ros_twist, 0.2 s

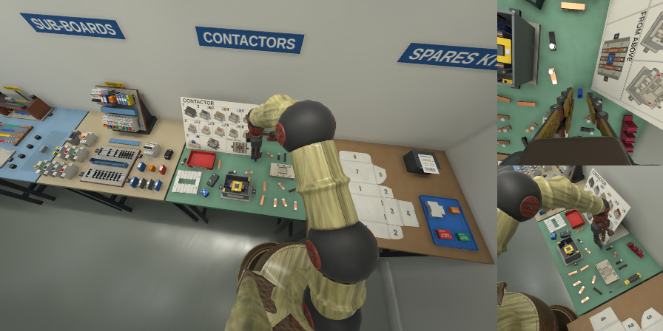R 526 421 89, 0 0 -100, 87 50 0, 28. Camera 36 226 929, 43 20 -88, 43 -90 0

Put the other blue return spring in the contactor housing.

twist: {linear: {x: 0.001, y: 0.001, z: -0.053}, angular: {x: 0.00, y: 0.00, z: 0.00}}
gripper: {position: 0.028}
